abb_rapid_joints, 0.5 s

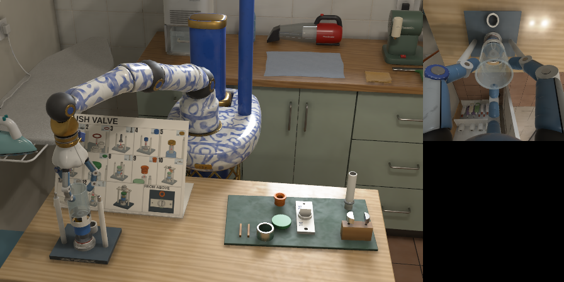R joints 16 59 -25 34 22 91 -90, 636 -245 209, 0 1 -100, 50 87 1, 51, tips 0 -33 145, 30 17 146, -29 18 146. Torso joints 577. Base. Camera 1836 309 1102, -85 -13 -51, -14 99 -1
MoveAbsJ [16.2,58.7,-25.4,33.6,22.2,90.7,-90.0], vmax, fine, tool0;
g_MoveTo 51.1;
Set_thumb [0.0,-32.6,145.4];
Set_index [29.7,17.3,146.1];
Set_middle [-28.6,17.7,145.5];
Set_torso [576.8];
Set_base [0.0,0.0,0.0];

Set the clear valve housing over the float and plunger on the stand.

MoveAbsJ [14.7,58.4,-24.7,42.4,21.9,82.4,-91.6], vmax, fine, tool0;
g_MoveTo 36.4;
Set_thumb [0.0,-0.6,130.5];
Set_index [-9.8,-8.0,119.2];
Set_middle [9.2,-5.0,121.0];
Set_base [0.0,0.1,0.0];
